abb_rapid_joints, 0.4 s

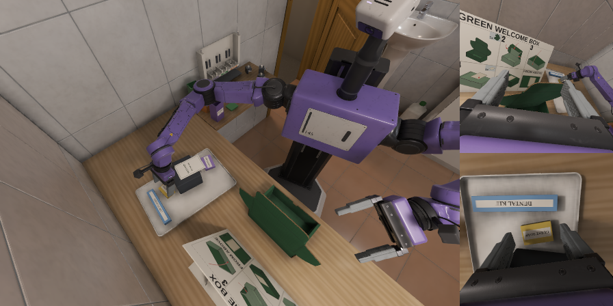R joints 66 76 116 87 50 93 -2, 550 -511 58, 26 -7 -96, -27 -96 0, 81. L joints 169 48 28 121 -7 -15 168, 521 98 350, 60 -71 -36, -61 -70 37, 94. Torso joints 659. Base. Camera 740 -88 844, -49 -27 -83, -46 89 -2
T_ROB_R: MoveAbsJ [65.6,76.4,116.4,87.3,49.7,93.3,-2.0], vmax, fine, tool0;
T_ROB_R: g_MoveTo 81.2;
T_ROB_L: MoveAbsJ [169.3,47.6,27.9,121.3,-7.4,-14.7,167.9], vmax, fine, tool0;
T_ROB_L: g_MoveTo 94.0;
Set_torso [658.7];
Set_base [0.0,0.0,0.0];

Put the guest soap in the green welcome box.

T_ROB_R: MoveAbsJ [63.1,74.2,114.8,84.4,50.5,87.5,-0.3], vmax, fine, tool0;
T_ROB_L: MoveAbsJ [169.4,47.6,27.8,121.4,-7.4,-14.7,167.9], vmax, fine, tool0;
Set_base [-0.1,0.0,0.0];
